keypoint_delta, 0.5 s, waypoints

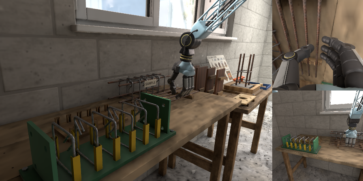R 230 263 980, -13 99 12, 70 17 -69, 20, tips 0 -23 176, 30 21 179, 0 21 178, -30 20 178. Camera 318, 0 25 97, 100 -2 0

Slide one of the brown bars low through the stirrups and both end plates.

R501506503500501502500501502t500500500i500500500m500500500r500500500
